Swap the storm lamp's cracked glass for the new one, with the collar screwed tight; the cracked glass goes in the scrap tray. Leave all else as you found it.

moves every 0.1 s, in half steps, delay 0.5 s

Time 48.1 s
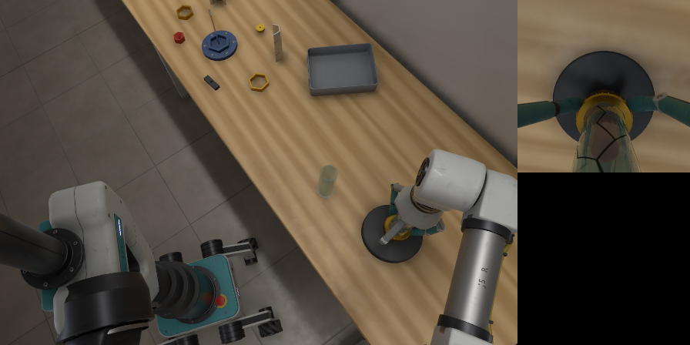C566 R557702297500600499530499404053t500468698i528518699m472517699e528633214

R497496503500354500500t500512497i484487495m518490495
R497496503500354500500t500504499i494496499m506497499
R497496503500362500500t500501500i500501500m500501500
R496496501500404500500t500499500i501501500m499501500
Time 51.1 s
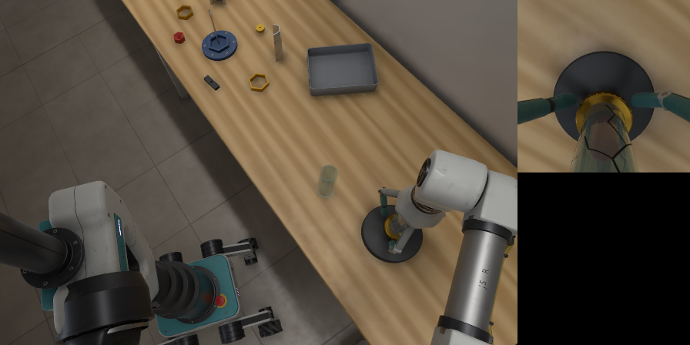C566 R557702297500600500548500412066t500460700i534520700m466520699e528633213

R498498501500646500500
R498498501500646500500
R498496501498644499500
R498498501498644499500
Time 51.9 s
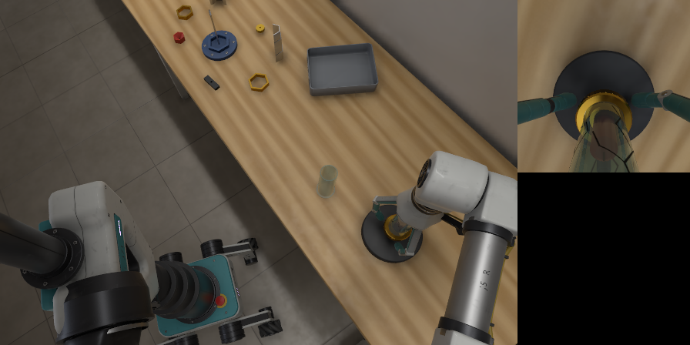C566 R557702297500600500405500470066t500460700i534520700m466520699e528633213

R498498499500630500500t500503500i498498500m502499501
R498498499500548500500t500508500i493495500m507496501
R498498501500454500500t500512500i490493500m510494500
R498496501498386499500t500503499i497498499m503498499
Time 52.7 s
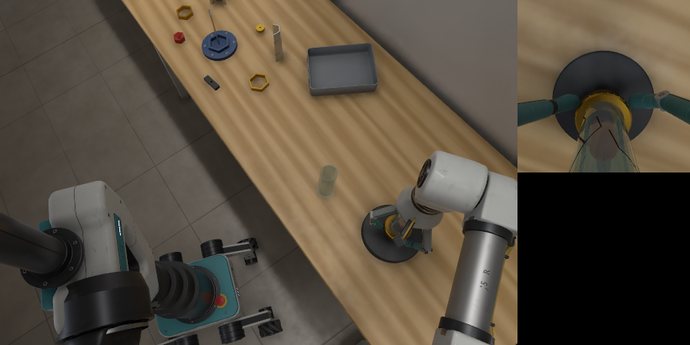C566 R557702297500600500458500591057t500466700i530517700m470517700e528632213

R496496501500354500500e500498500
R496496501500354500500
R498496501500354500500
R498496501500354500500
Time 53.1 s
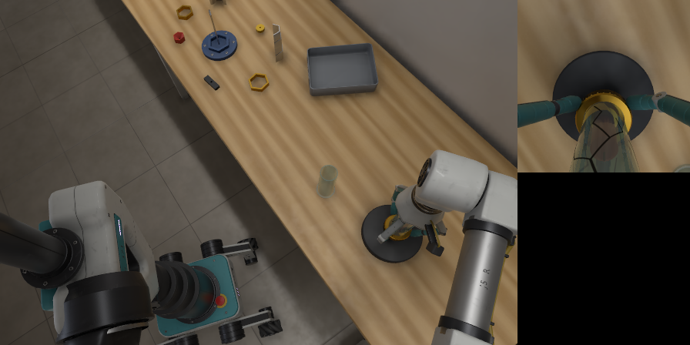C566 R557702297500600500405500532054t500467699i529517699m471516699e528633213

R496496501500354500500
R496496501500354500500
R496496501500354500500
R498496501500354500500
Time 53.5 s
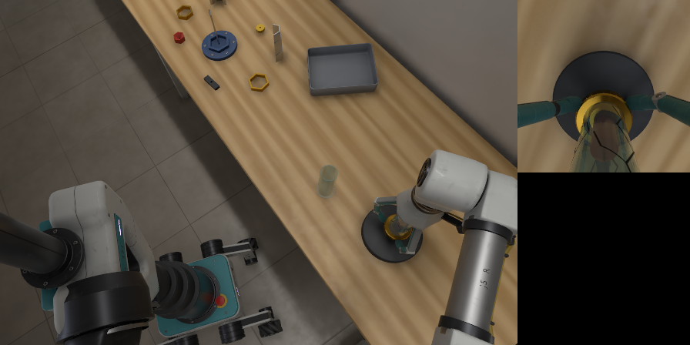C566 R557702297500600500415500448053t500468699i529516699m471516699e528632213

R498496501500354500500
R498496501500354500500
R498496499500354500500
R498496499500354500500e499498496
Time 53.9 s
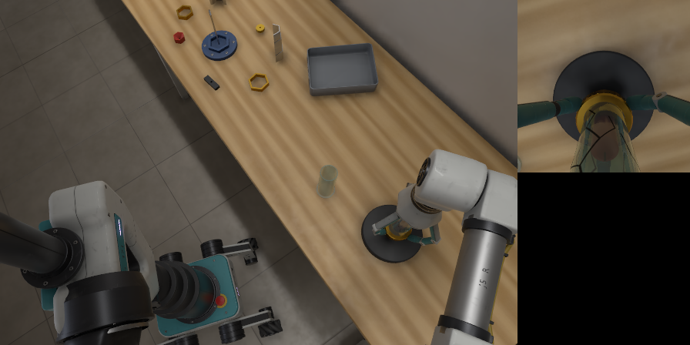C566 R557702297500600500486500401053t500468699i529517699m471516699e528633214

R498496501500354500500
R498496501500354500500
R498496501500354500500t500513497i482489495m519491495
R498496501499354502500t500504499i494496499m507497499
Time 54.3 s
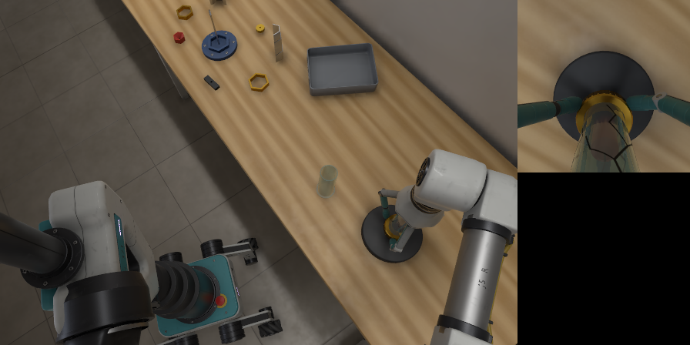C566 R557702297500600500568500426053t500468698i528517699m471517699e528634214

R498496501499362502500t500499500i501500500m499500500
R498496501500404500500t500499500i501501500m499501500
R498496501500450500500t500499500i502501500m499501500
Rt500498500i502501500m499501500
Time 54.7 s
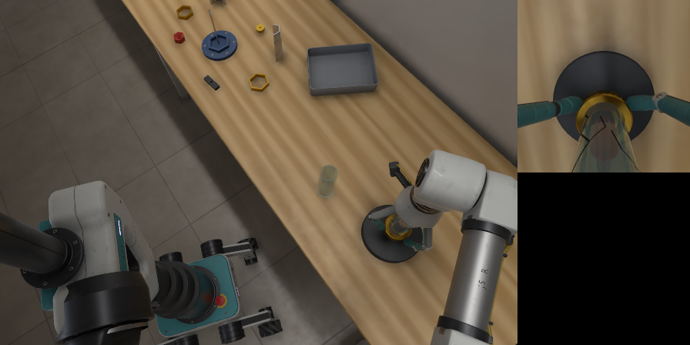C566 R557702297500600500600500505053t500468698i528517699m471516699e528633213

Rt500496500i503502500m497502500
hold
R498498501500508500500i502501500
R498498501500550500500m499501500
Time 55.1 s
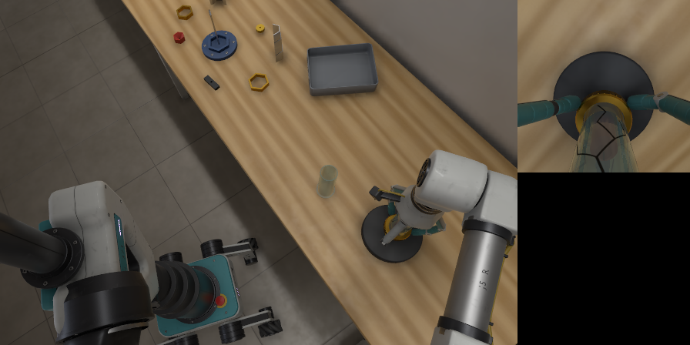C566 R557702297500600500571500570057t500466699i530518699m469517699e528634213

R498498501500596500500t500499501i501500500
R498498501500630500500
R498498501500642500500e500494500
R498498501500644500500t500499500
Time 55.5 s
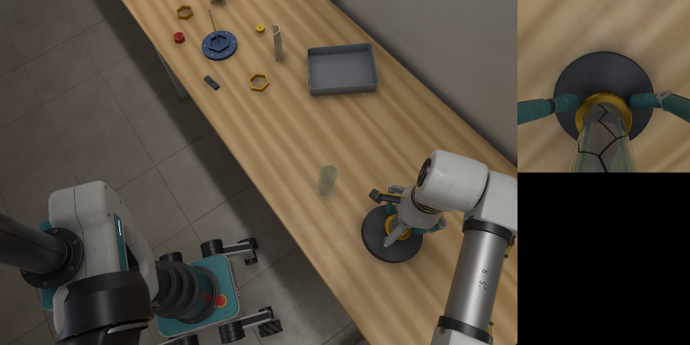C566 R557702297500600500569500572064t500462699i533520699m466519699e528634213

R498496501498646499500
R498498501498646499500
R498498501500646500500
R498498501501646498500
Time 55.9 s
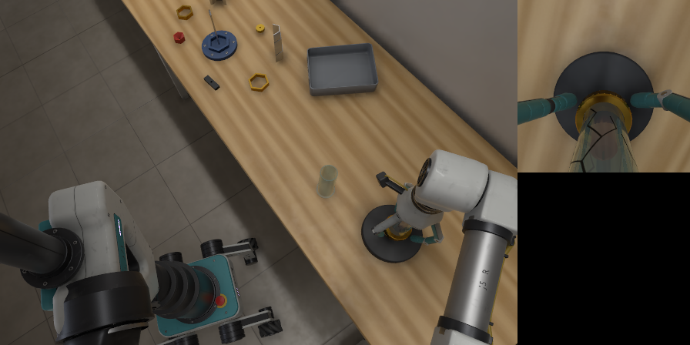C566 R557702297500600500597500525066t500461700i534520699m466519699e528634213

R498498499501646498500
R498498501500646500500
R498498501500646500500
R498498501500646500500
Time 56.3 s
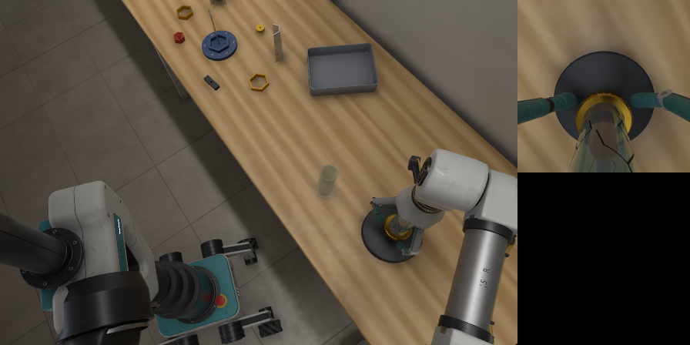C566 R557702297500600500574500432066t500460699i534520699m466519699e528633214

R498498501498644499500e499494498
R498498501498644499500
R498496501500646500500
R498496501500646500500
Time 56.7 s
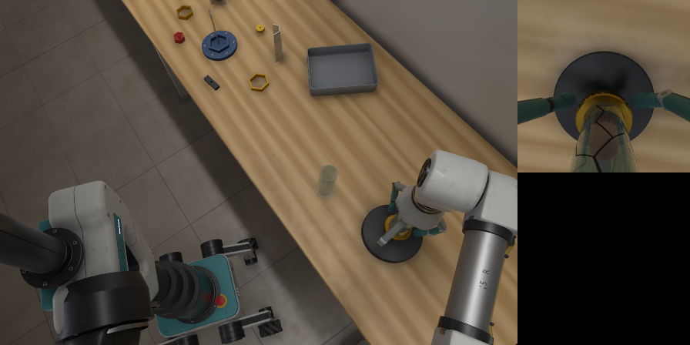C566 R557702297500600500506500400066t500460699i534520699m466519699e528633213

R498496501500646500500
R498498501500646500500
R497498503500646500500
R498498501500646500500
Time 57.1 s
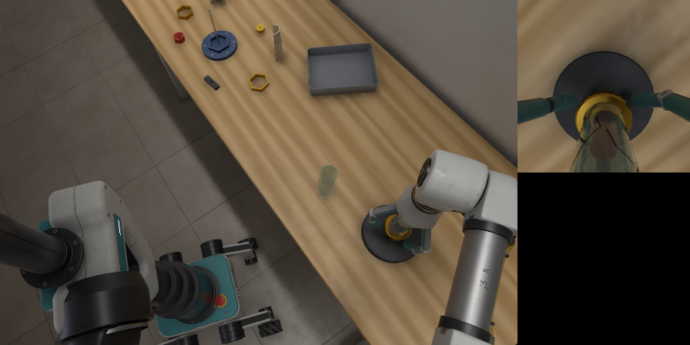C566 R557702297500600500427500432066t500460699i534520699m466519699e528632213

R498498501500646500500
R498498501498646499500
R496498501498630499500t500503500i498499500m502499500e499494502
R496496501500548500500t500508500i493496500m507496500
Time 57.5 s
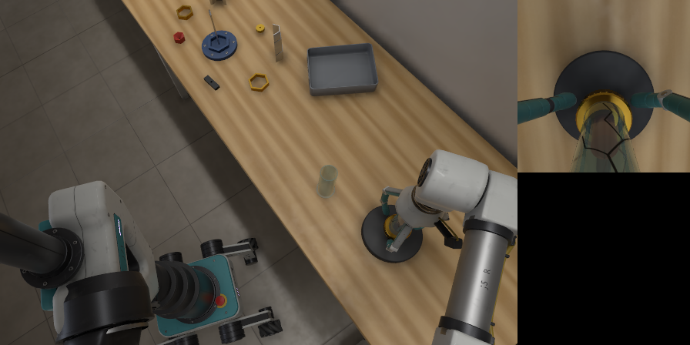C566 R557702297500600500401500513066t500460699i534520699m466519699e528632213

R498496501500454500500t500512500i490494500m510494500
R498498499500386500500t500501500i499499500m502499500
R499498502500360500500t500505498i494496498m507496498
R498498501500354500500t500513496i484490495m517490495
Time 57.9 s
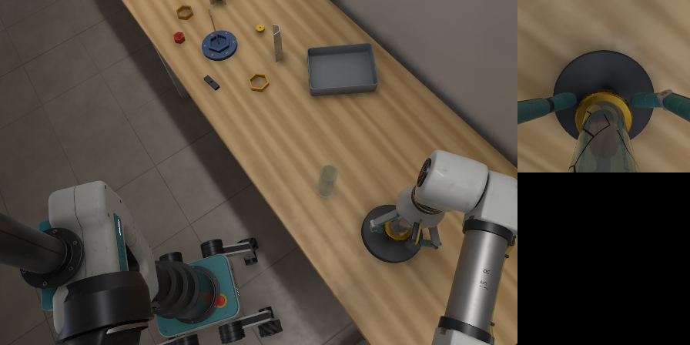C566 R557702297500600500447500585066t500460699i534520699m466519699e528632213

R498498501500354500500t500520495i476486493m524487493
R498496501500354500500t500518496i477486493
R497496503500354500500m523487493
R497496503500354500500
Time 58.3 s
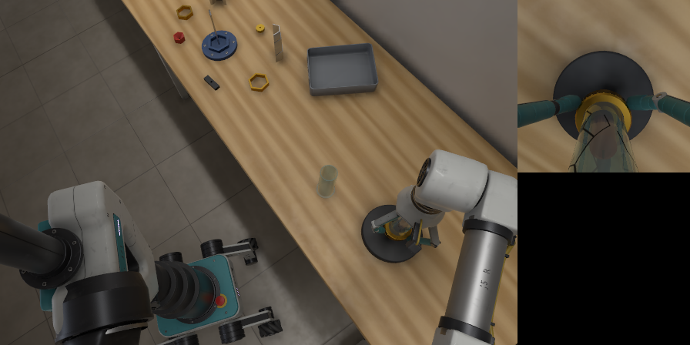C566 R557702297500600500428500570057t500465700i530518700m470517700e528632213

R498496501500354500500
R498496501501354498500e501498498
R498496501501354498500
R498496501500354500500
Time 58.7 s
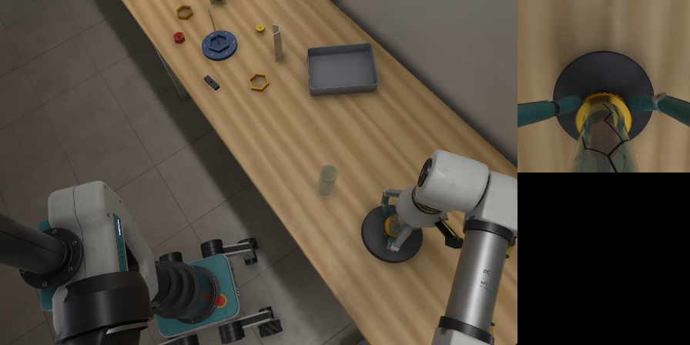C566 R557702297500600500401500489053t500467699i528517699m471517699e528633213

R498496501500354500500
R498496501500354500500
R498496501500354500500
R498496501500354500500
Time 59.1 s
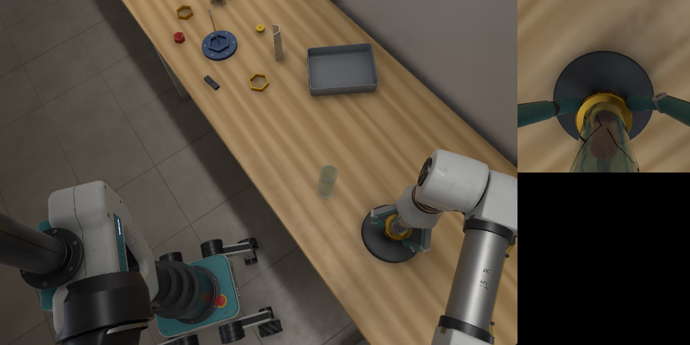C566 R557702297500600500445500416053t500467699i528517699m472517699e528633214

R498496501500354500500
R498496501500354500500
R498496501500354500500
R498496501500354500500e500498500
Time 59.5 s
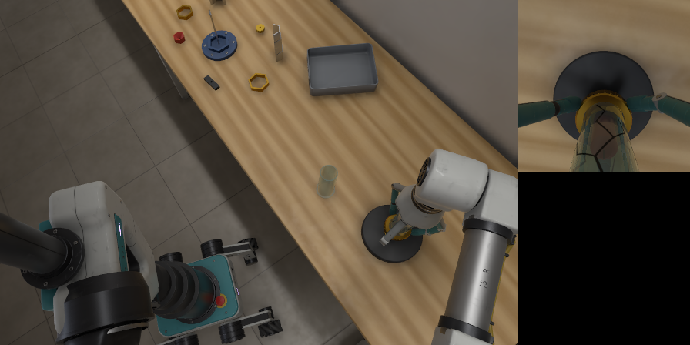C566 R557701297500600500530500405053t500467699i528517699m471517699e528633213

R498496501500354500500t500513497i484489495m517490495
R498496501500354500500t500504499i495496499m506497499
R498496501500362500500t500499500i501500500m500501500
R498496501500404500500t500499500i501501500m499501500
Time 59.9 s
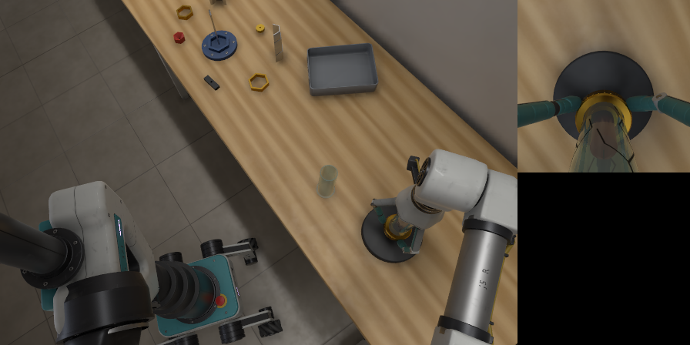C566 R557701297500600500593500462053t500467699i528517699m471517699e528634213

R498498501500450500500t500499500i501501500m499501500
R498498501t500498500i502501500m498501500
Rt500497500i503502500m497502500
hold
